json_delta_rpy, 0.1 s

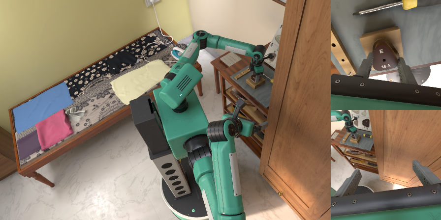R 284 -245 549, 68 39 -62, 61 -78 17, 110. L 601 319 78, -6 -3 -100, -13 -99 3, 50. Base. Camera 25 -734 1391, -4 62 -78, 95 -23 -23

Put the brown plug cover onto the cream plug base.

{"left": {"position": {"x": -1.7, "y": -0.7, "z": 0.2}, "grip": 0.37}}
